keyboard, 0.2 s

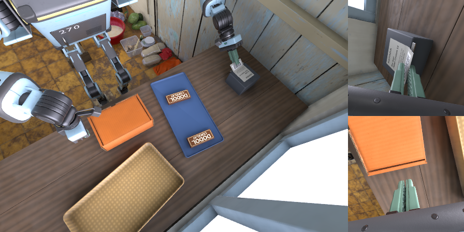R -285 624 196, 0 100 -1, 53 0 -85, 3. L 357 668 600, 47 63 -61, -39 77 50, 8. Base. Camera 764, 6 91 40, 100 -7 0

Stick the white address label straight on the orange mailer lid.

R> z4 L> x8
